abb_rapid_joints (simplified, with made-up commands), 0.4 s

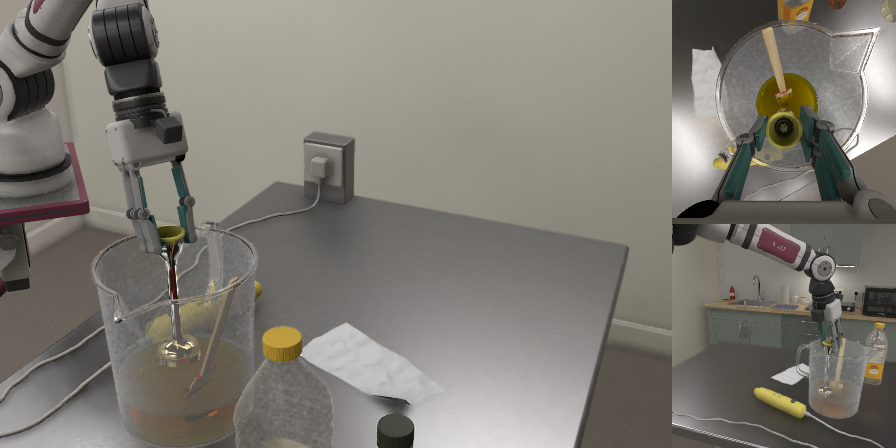R joints 44 41 -50 85 43 51 151, 389 -632 1128, 8 -33 -94, -96 -26 1, 40. Torso joints 476. Camera 256 -1548 1569, 33 84 -43, 93 -36 1
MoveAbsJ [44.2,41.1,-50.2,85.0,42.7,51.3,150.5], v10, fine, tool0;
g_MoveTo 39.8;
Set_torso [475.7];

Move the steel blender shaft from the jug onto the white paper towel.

MoveAbsJ [44.1,40.3,-51.2,83.0,41.5,53.7,151.7], v60, fine, tool0;
g_MoveTo 29.7;
